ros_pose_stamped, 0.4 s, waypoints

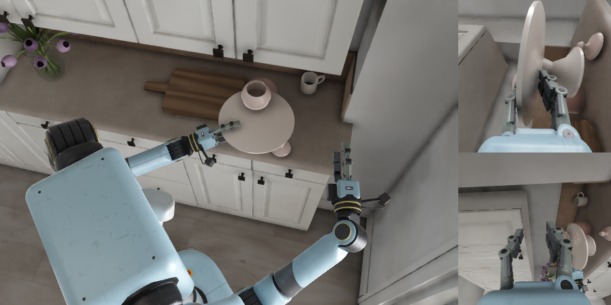R 606 -54 1276, 57 82 0, 0 0 -100, 45. L 478 274 1055, 96 -24 16, 16 -4 -99, 16. Camera 128 -356 2261, 20 41 -89, 85 -52 -5
right_pose: {position: {x: 0.6062, y: -0.0544, z: 1.2757}, orientation: {x: -0.675, y: 0.214, z: -0.212, w: 0.673}}
right_gripper: {position: 0.0446}
left_pose: {position: {x: 0.4775, y: 0.2744, z: 1.0553}, orientation: {x: -0.399, y: 0.510, z: -0.602, w: 0.468}}
left_gripper: {position: 0.0165}

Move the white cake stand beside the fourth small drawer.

right_pose: {position: {x: 0.6056, y: -0.0550, z: 1.2759}, orientation: {x: -0.675, y: 0.213, z: -0.212, w: 0.674}}
left_pose: {position: {x: 0.5809, y: 0.1529, z: 1.0570}, orientation: {x: -0.372, y: 0.514, z: -0.621, w: 0.461}}
left_gripper: {position: 0.0000}
